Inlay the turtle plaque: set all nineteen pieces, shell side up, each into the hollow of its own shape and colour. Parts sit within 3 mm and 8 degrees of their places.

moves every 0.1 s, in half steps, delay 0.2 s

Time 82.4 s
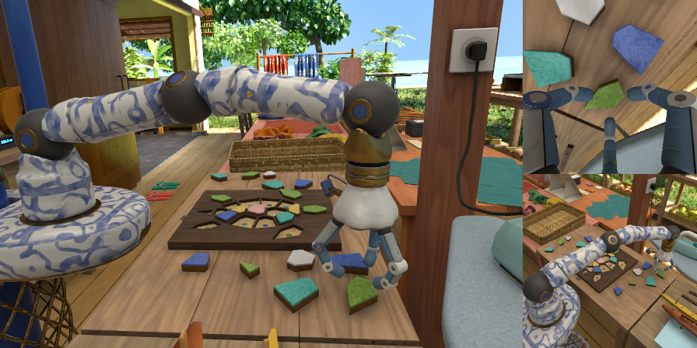C517 R533580373499600500600501496052t500466635i530517635m470517635e465513416

R500502500
hold
hold
hold
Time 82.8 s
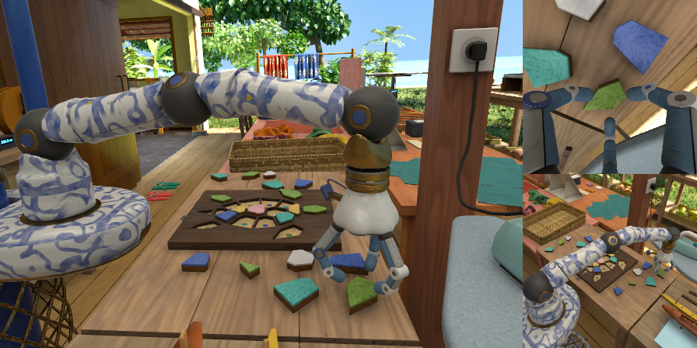C517 R533581372500600500600500496052t500466635i530517635m470517635e465514416

R500512500498500501500
R502524499
R502526499
R500520500
R498512501
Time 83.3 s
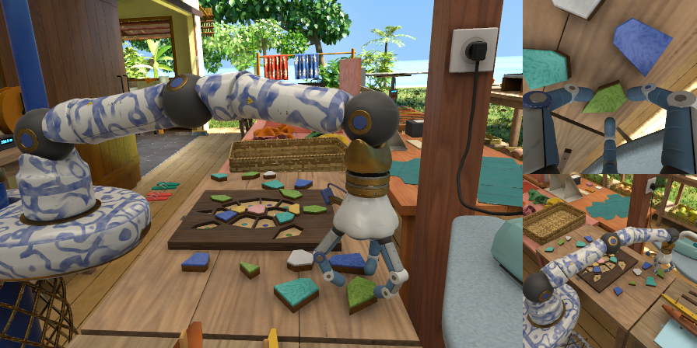C517 R534584372499600499600501496052t500466635i530517635m470517635e465515416

R500504500
hold
hold
Rt500501498i497498497m503498498
Rt500504498i495497497m505497498
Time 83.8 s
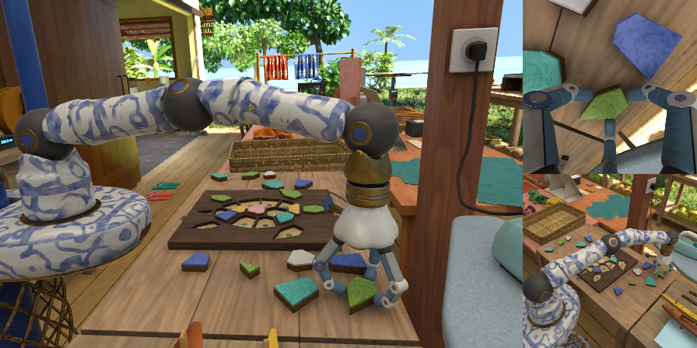C517 R534587372499600499600501496052t500466635i530517635m470517635e465516416

Rt500504498
Ri496498499m503498499
Rt500500501i498499499m501499499
Rt500502500i496498497m504498497
Rt500504499i495497497m506497497
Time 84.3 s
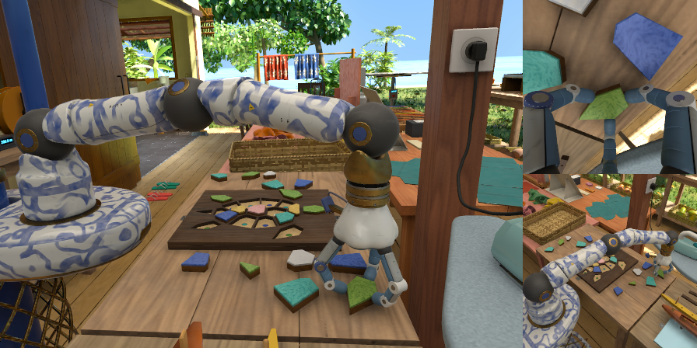C517 R534587372499600499600501496046t500469633i527515633m473515633e465516416

Ri494496497
Rt500505497
Ri494497498
hold
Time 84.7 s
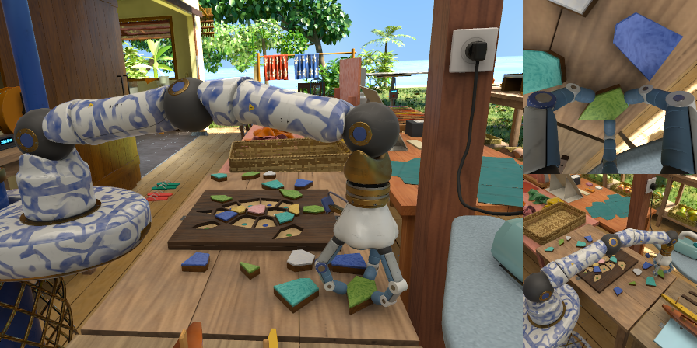C517 R534587372499600499600501496045t500469634i526515632m474515632e465516416

R500498500
R500490500
R498478501
R496464508
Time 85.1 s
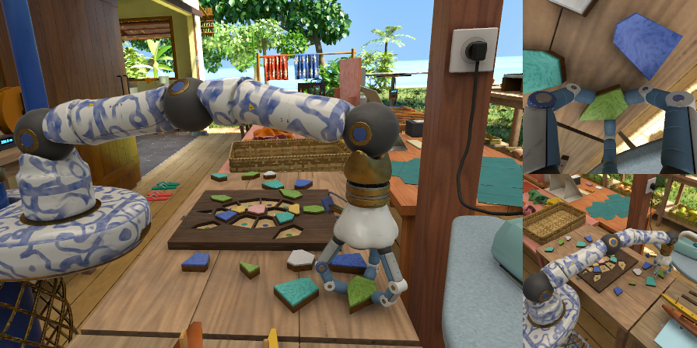C517 R534586372499600499600501496044t500469633i526515632m474515632e465516416

R493456518500502500500
R482454546500506500500
R468458577500512500500
R453470610501516502500e483418630
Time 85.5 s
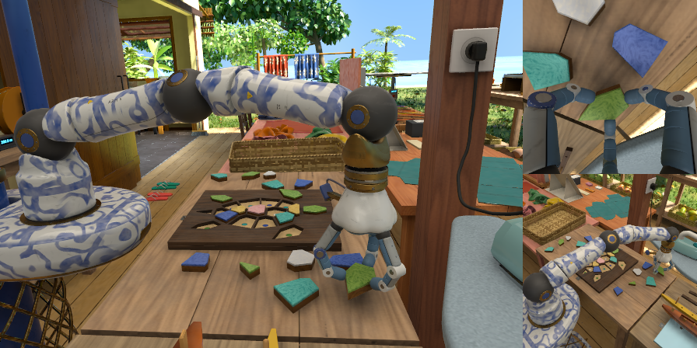C517 R533580374499600499600500495044t500469633i526515632m474515632e465511418

R444486629500518503500e470428637
R442498636500520503500e460438633
R442504636501520502500e453448620
R447510620501518502500
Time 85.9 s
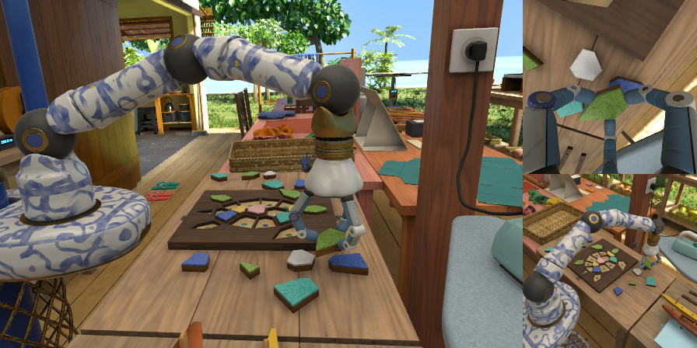C517 R525574391500600500599500486044t500469633i526515632m474515632e461494443

R456516595500514503500
R472518563501508504500
R487516532501504502500
R497512510501502502500
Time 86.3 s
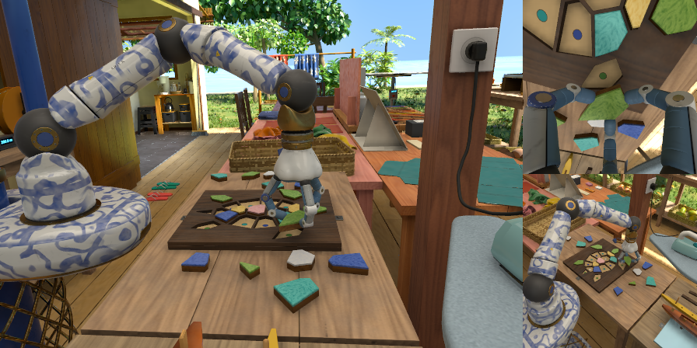C517 R512576419500600499596500472044t500469633i526515632m474515632e451485464

R498508504
hold
R500502500
hold
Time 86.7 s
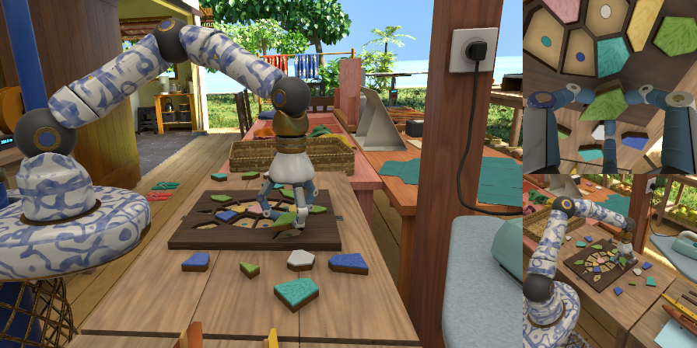C517 R510579423498600500595501470044t500469633i526515632m474515632e450485467

hold
hold
R500508500
R498516501502502499500
R498520501
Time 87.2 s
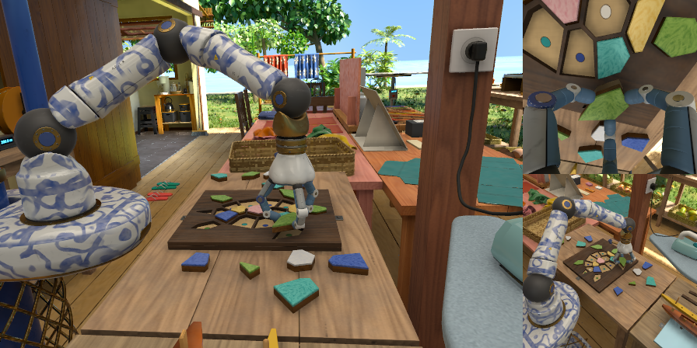C517 R510579423498600500596502470044t500469633i526515632m474515632e450486467

R500518500
R502514499
R500508500
hold
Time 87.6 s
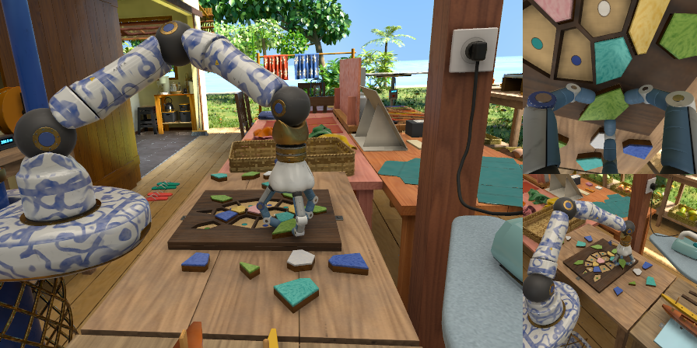C517 R510583423499600500595501470044t500469633i526515632m474515632e451487467

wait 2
R500500500t500503499i496497499m504497499
Rt500501500i499499500m501499500
Rt500500501i501500500m499500500
Rt500499502i501501500m499501500
Rt500499502i501501501m498501501
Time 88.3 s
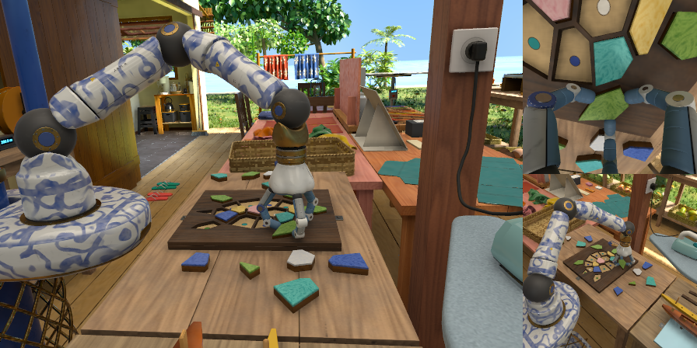C517 R510584423499600500595501470045t500469633i526515632m474515632e451487467

Rt500497503i502501502m498501502
Rt500493507i505503506m495503506
Rt500491506i506503506m494503507
Rt500491505i506503506m494503507
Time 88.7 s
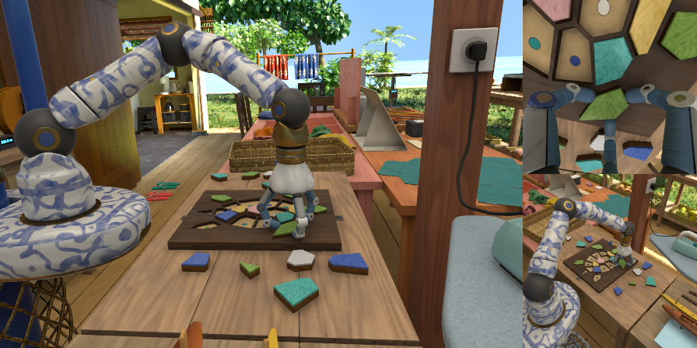C517 R510584423499600500595501470047t500469634i527516633m472516633e451487467

Rt500494501i506503505m494503506
Rt500495499m493504504
Rt500497498i506503504m492504504
R500512500t500501499m491505504
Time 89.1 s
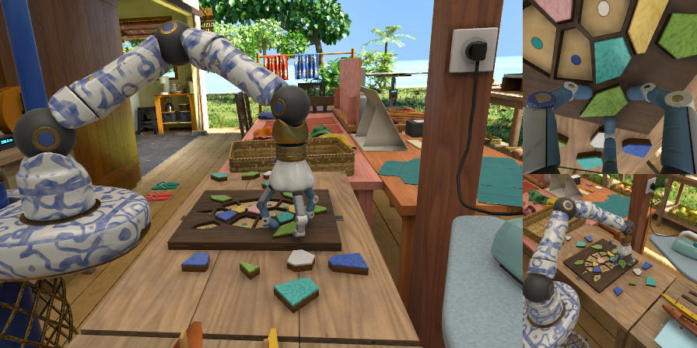C517 R510582423499600500595501470054t500463638i530517638m471517638e451487467

R500506500t500502501i507504503
R500500500t500502502i508504503m490505503
R499488498m490505503e498500504
R499476496
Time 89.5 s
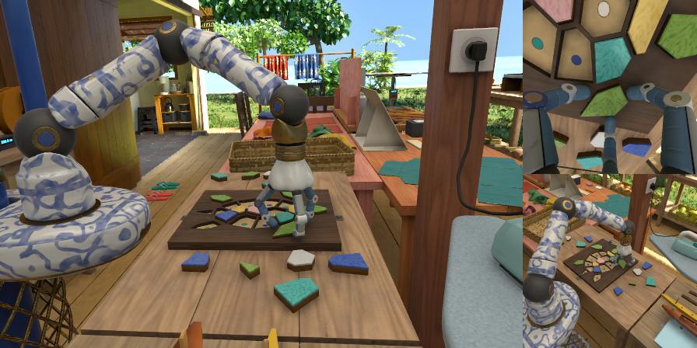C517 R510582423500600500595500470055t500461637i530518639m471517639e451486467

R501466482i499499499m500500499
R503468460i496498497m505497497
R506480431499502498500m506497497
R504494409499504498500
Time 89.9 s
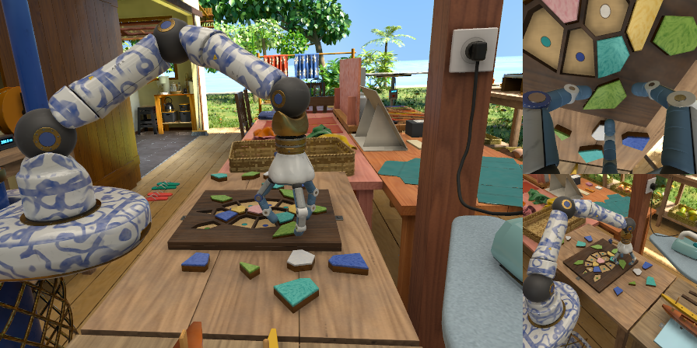C517 R510579423499600500595501470067t500463639i537521642m461522642e450485466

R505508404498504501500e531524444
R506516415498504501500i499499500e530530450
R504518442e521524464
R502516469
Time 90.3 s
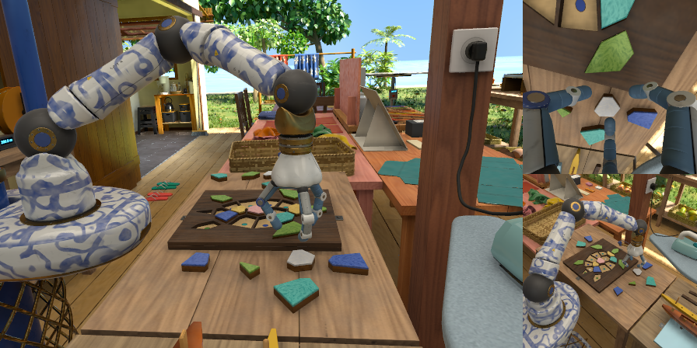C517 R512576405499600500595501468059t500463639i533519639m467519639e455487456

R500514490
R500510497
hold
hold
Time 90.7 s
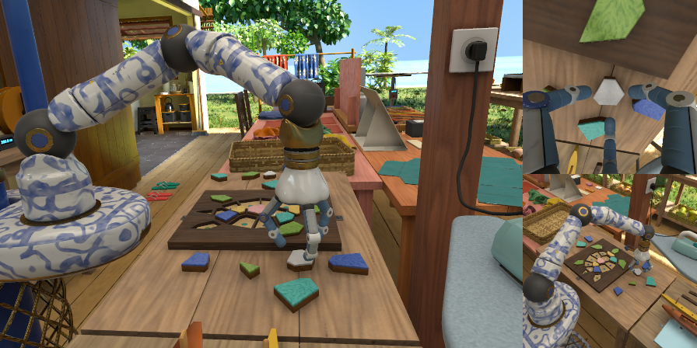C517 R513579397499600500594501467059t500463639i532518639m467519639e458491450

hold
R500500500
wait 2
R500508500t500504496i496498495m504497495
R500514500t500504498i497499499m503498499
R499518498t500504499i494497498m506497498
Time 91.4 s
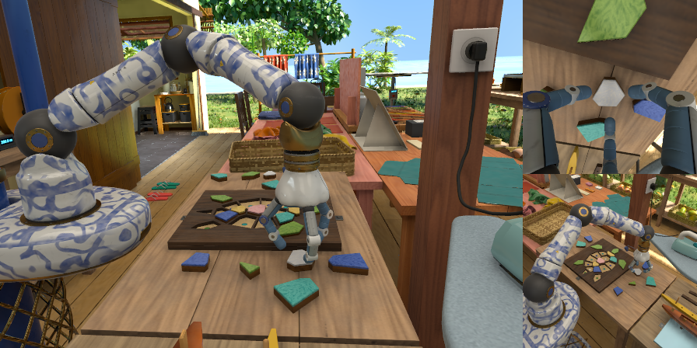C517 R513580396499600499594501467059t500463639i532518639m467519639e458491450

R497520500500502500500t500500499i499500498m501499498
R498522501t500500501i499499499m501499499
R501522502t500501500i497498498m503498498
Rt500500498i501500499m499501499
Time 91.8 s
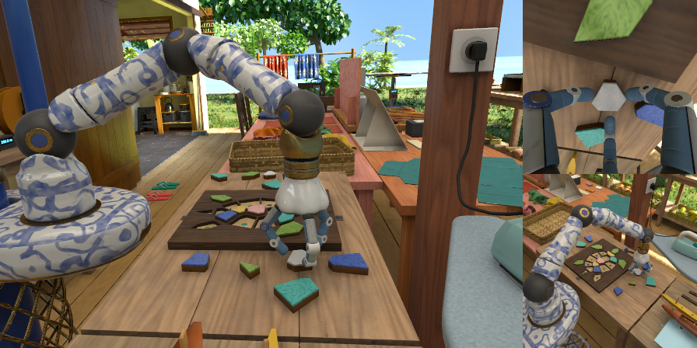C517 R513583396499600499594501466049t500467637i528516636m472516637e459492450

R500504500t500501499i499499499m501500499
Rt500500498i502501500m498501500
Rt500500499i502501500m499501500
Rt500502497i500500498m501500498
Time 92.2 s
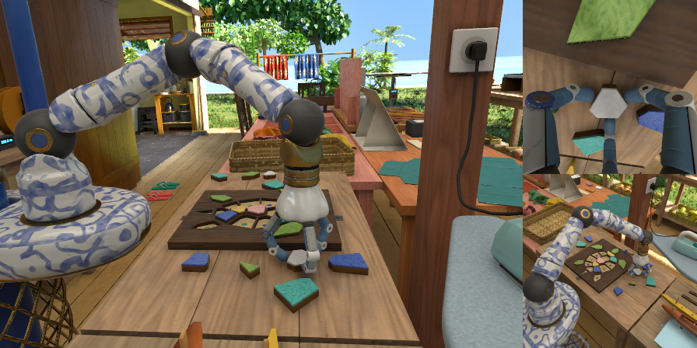C517 R513587397499600499594501466047t500467635i527515634m473516634e460494450

Rt500504498i497498498m503498498
Rt500504499
Ri495498500m505497500
Ri496498500
Rt500497500i499500499m501499499
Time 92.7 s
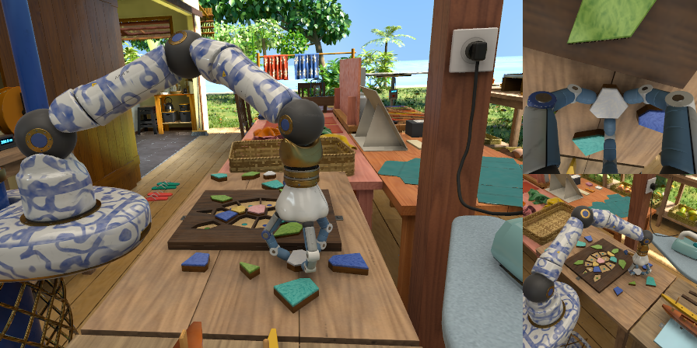C517 R513587397499600499594501466042t500471633i525514633m475515633e460494450

Rt500500499i497498498m503498498
Rt500502499i495497497m506497497
Ri494497497m506497497
Rt500505498i492497497m508497497
Rm507497497
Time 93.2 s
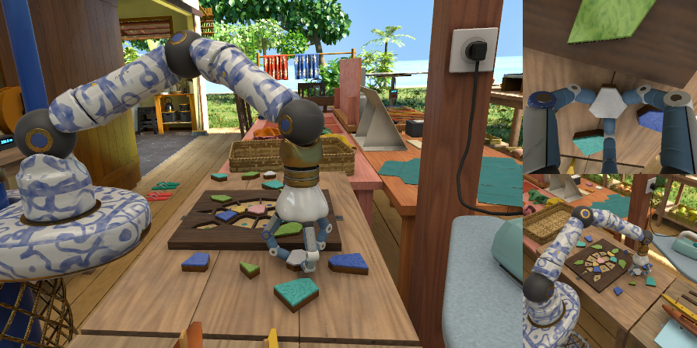C517 R513587397499600499594501466040t500470632i524513632m476513632e460494450

hold
hold
R500488500
R500476500
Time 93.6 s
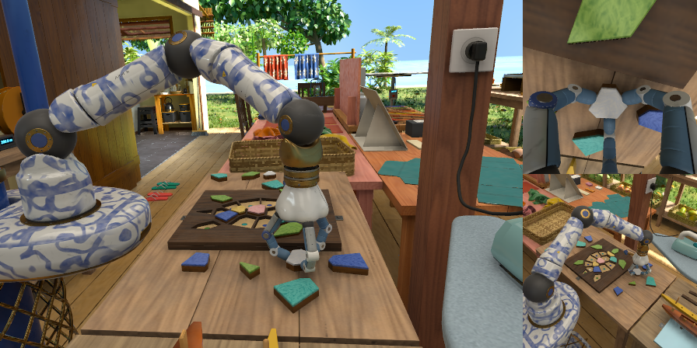C517 R513587397499600499594501466039t500471632i524513632m476513632e460494450

R499464506500498500500
R497454520e484478519
R493452550498494501500e477472542
R490456580495490504500e467468562
